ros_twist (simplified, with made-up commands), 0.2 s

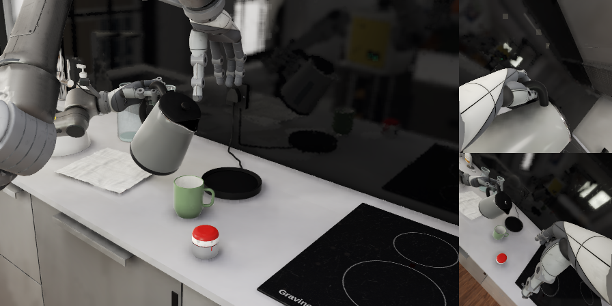R 333 -453 433, 0 0 -100, 100 0 0, 104, tips 9 -10 133, 25 112 135, 7 113 135, -11 113 131. L 681 -122 264, -13 -99 -7, -94 14 -30, 0, tips 24 -78 123, 24 -85 108, 6 -56 83, -13 -58 80. Camera -430 -835 661, 84 37 -39, 42 -91 5

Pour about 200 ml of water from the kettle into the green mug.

right_twist: {linear: {x: -0.001, y: 0.002, z: 0.001}, angular: {x: 0.00, y: 0.00, z: 0.00}}
right_gripper: {position: 0.104}
right_thumb: {thumb_x: 0.000, thumb_y: 0.000, thumb_z: 0.000}
right_index: {index_x: 0.000, index_y: 0.000, index_z: 0.000}
right_middle: {middle_x: 0.000, middle_y: 0.000, middle_z: 0.000}
right_ring: {ring_x: 0.000, ring_y: 0.000, ring_z: 0.000}
left_twist: {linear: {x: -0.083, y: 0.019, z: -0.018}, angular: {x: 0.30, y: -0.18, z: -0.13}}
left_gripper: {position: 0.000}
left_thumb: {thumb_x: 0.000, thumb_y: 0.000, thumb_z: 0.000}
left_index: {index_x: 0.000, index_y: 0.000, index_z: 0.000}
left_middle: {middle_x: 0.000, middle_y: 0.004, middle_z: -0.005}
left_ring: {ring_x: 0.000, ring_y: 0.006, ring_z: -0.005}
